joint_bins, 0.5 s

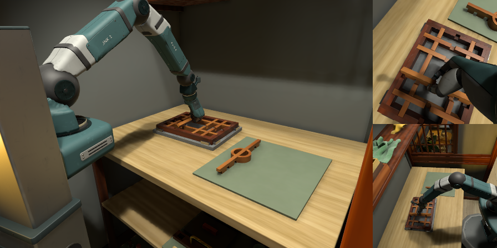R joints 14 50 91 23 107, 675 -125 59, 52 46 -72, -24 -73 -64, 2, tips 16 35 123, 16 59 125, 7 45 63. Torso joints 654. Base. Camera -347 -526 452, 86 37 -36, 38 -92 -3

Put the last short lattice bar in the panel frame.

128 132 125 127 128 0 128 128 128 128 128 128 128 128 128 128 128 128 128
